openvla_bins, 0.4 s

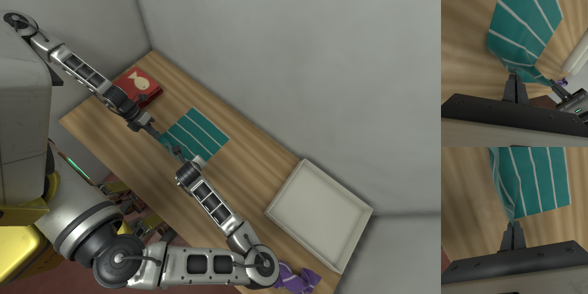R -110 82 777, -10 1 100, 70 -71 8, 2. L -262 -46 808, 44 58 69, 77 15 -62, 2. Base. Camera 1653, 8 -34 -94

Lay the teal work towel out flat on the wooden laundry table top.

107 159 145 118 129 124 8 107 159 145 132 129 139 8 128 128 128
